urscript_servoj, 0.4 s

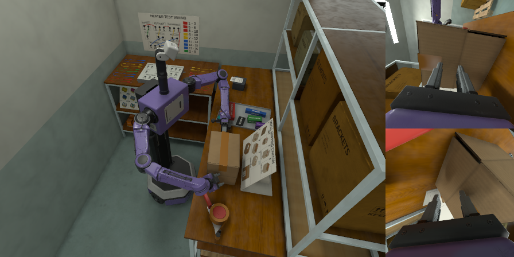R joints 77 49 101 67 -25 -79 -23, 634 -212 114, 14 79 -60, -81 44 39, 46. L joints 89 70 59 122 67 -31 -73, 481 98 121, 48 -88 -1, 3 3 -100, 35. Torso joints 783. Base. Camera 927 -859 1276, -42 56 -72, 81 59 -1
servoj([1.3479, 0.8590, 1.7598, 1.1716, -0.4397, -1.3858, -0.3969]) # right
rq_move(130) # right
servoj([1.5508, 1.2244, 1.0348, 2.1227, 1.1690, -0.5335, -1.2799]) # left
rq_move(160) # left
set_torso([0.783])
set_base([0.000, 0.000, 0.0000])

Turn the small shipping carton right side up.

servoj([1.3430, 0.8673, 1.7598, 1.1862, -0.4367, -1.3589, -0.3810]) # right
servoj([1.5408, 1.2223, 1.0377, 2.1240, 1.1871, -0.5338, -1.2736]) # left
